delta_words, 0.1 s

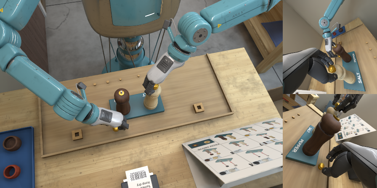R -72 747 211, 0 100 0, 99 0 -14, 31, tips 15 24 125, 23 70 125, 6 70 125. L 69 617 311, 1 100 1, 69 -1 72, 30, tips 14 -24 125, 24 -69 126, 7 -69 125. Base. Camera 819, 3 91 41, 100 -4 0

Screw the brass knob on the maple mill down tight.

R right 0 open 1t500500501i500500500m500499500 L left 1 up 1 near 1 ccw 22 close 1t501499500i500500500m500500500
